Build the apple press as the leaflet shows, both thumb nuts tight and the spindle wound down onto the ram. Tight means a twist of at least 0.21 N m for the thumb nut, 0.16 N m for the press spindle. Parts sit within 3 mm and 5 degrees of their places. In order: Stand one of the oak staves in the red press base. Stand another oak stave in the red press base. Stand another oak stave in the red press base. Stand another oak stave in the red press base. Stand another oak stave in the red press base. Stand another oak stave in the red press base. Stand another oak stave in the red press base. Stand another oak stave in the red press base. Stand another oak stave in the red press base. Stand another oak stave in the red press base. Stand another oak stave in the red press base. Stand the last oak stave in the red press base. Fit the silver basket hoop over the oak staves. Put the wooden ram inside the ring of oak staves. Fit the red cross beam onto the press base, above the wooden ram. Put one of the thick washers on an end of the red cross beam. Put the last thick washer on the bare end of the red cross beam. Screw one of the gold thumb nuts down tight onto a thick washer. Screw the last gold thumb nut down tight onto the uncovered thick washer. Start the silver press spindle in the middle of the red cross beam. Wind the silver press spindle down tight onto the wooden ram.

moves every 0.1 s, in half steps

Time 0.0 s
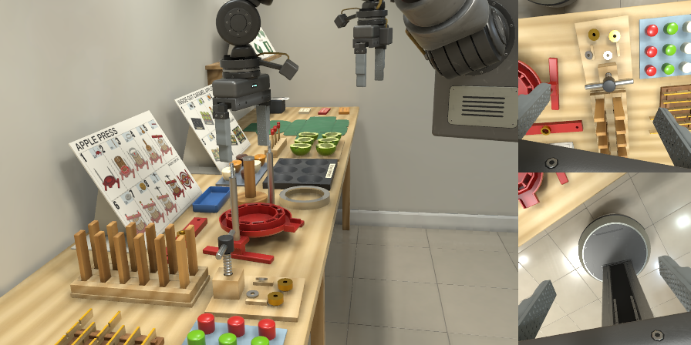C517 R564537545500600500552500585110e581456604 L492554462500600500448500415110e519455414

hold
R508484506e518478503
R521460511e550446506
R548458525e573434522
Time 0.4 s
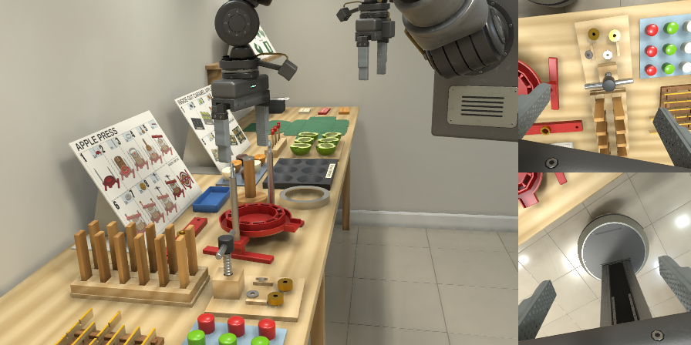C517 R566532547500600500552500585110e585451605 L492554462500600500448500415110e519455414

R579480540e571458543
R576514541e541494548
R550542530e504520532
R522544514
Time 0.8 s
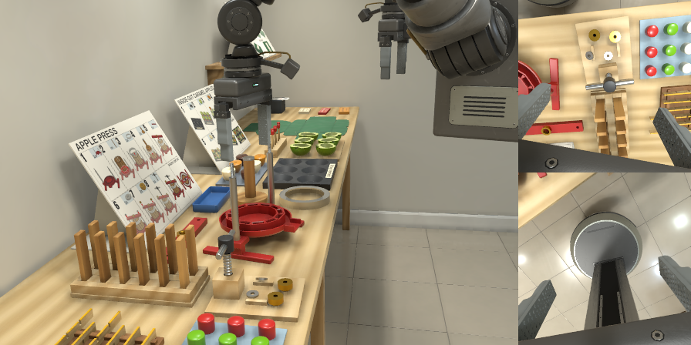C517 R580536554499600500552500585110e594448613 L492554462500600500448500415110e519456413

L496502498
hold
hold
R504500502
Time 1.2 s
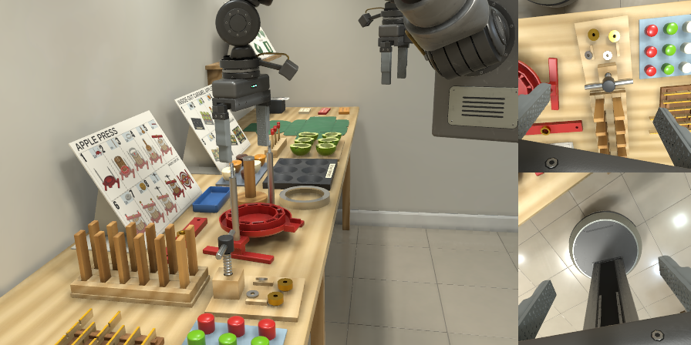C517 R580537554500600500552500585110e593449613 L492554462500600500448500415110e519455414

hold
hold
R497502501
hold
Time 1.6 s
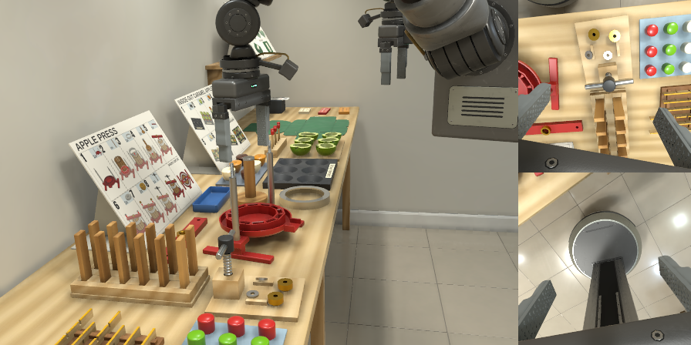C517 R579538554500600500552500585110e592449613 L492554462500600500448500415110e519455414

hold
hold
hold
hold
hold
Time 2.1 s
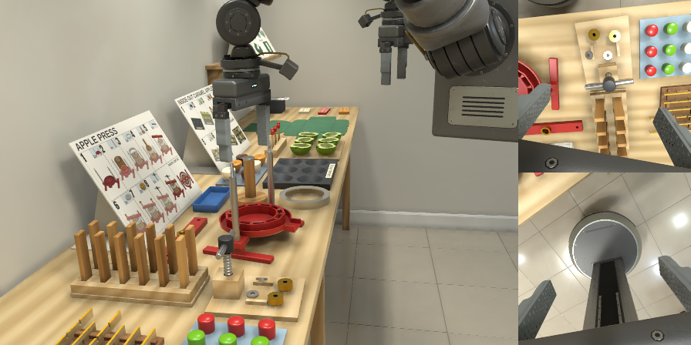C517 R579538554500600500552500585110e592450613 L492554462500600500448500415110e519455414

hold
L500498496
L499496493502500501500
L497494488504500502500
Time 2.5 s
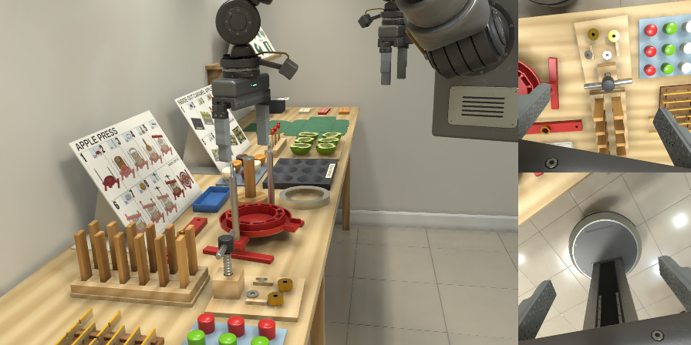C517 R579538554500600500552500585110e592449613 L492554461500600500448500415110e520456412

L496492485504500502500
L497490481504500500500e517500477
L496490479506500501500e521502472
L497490477508500501500e523508466
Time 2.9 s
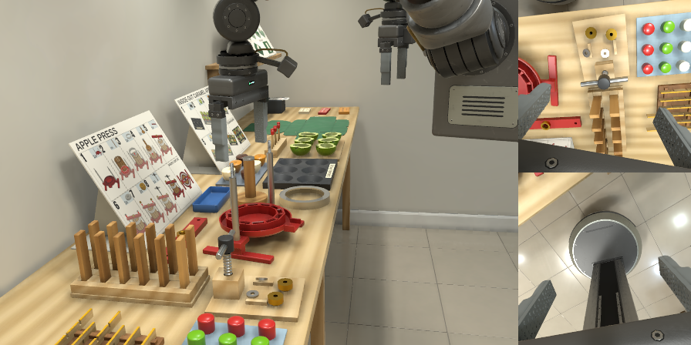C517 R579538554500600500552500585110e592449613 L491552458499600504448503415110e523457407

L496490474508502501500e525512461
L497492472510502502500e528516460
L498494473512504503500e530520456
L500494474513504501500e529524453
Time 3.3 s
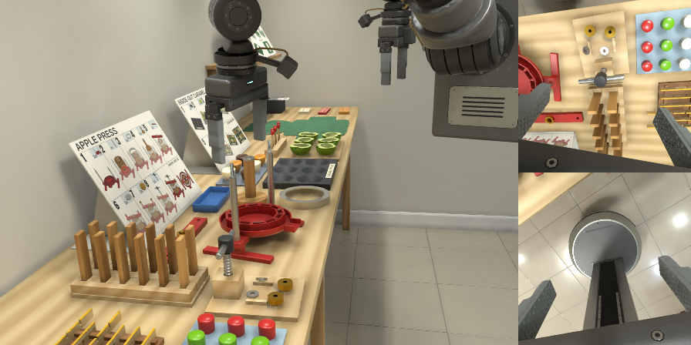C517 R579538554500600500552500585110e592450613 L490550452498599512446509416110e529460398

L501496477515506500500e529530453
L502500479515508500500
L503504482517510501500
L504506486519510502500
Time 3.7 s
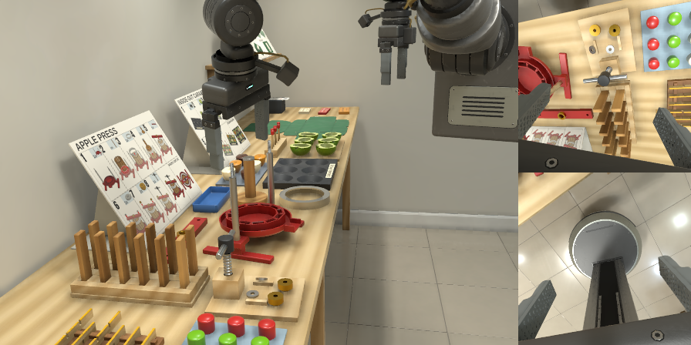C517 R579538554500600500552500585110e592449613 L490550447499597525441520422110e535467388

L505508493521512502500
L506510501523516503500e516560461
L505512509523520503500e510566465
L504514517523522503500e503568473
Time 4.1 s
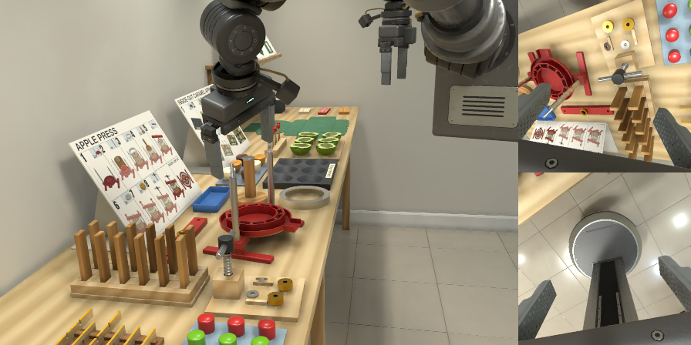C517 R580538554500600500552500585110e592449613 L492552448501591541431530434110e539480380

L504514526524524504500e498568480
L503512534526526505500e492572483
L503510543525530507500e484568491
L503508549525532508500e477570499
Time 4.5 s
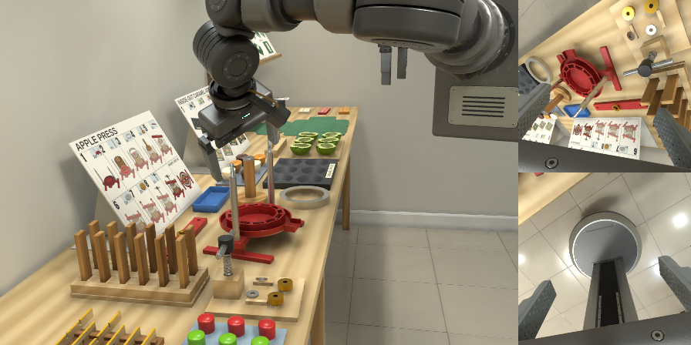C517 R580538554500600500552500585110e592449613 L492555454507584554421537452110e537494377

L502504555526534511500e473564508
L502498562525538513500e464558513
L502494566522538514500e458546521
L503490569522540516500
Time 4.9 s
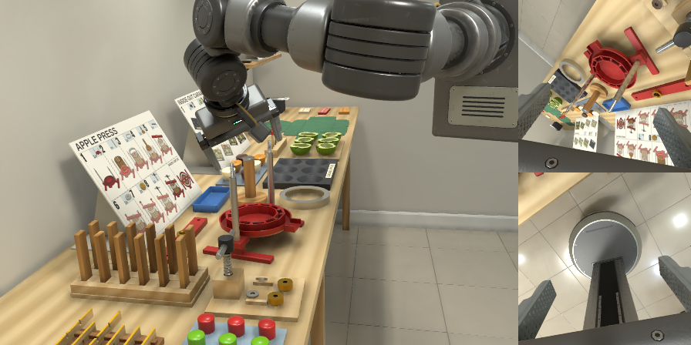C517 R579538554500600500552500585110e592449613 L493554468517573566407535485110e530506379

L503486569521540518500e454536532
L503484569519540517500e449528537
L504484567513538516500e447508543
L504490562508534517500e450498546
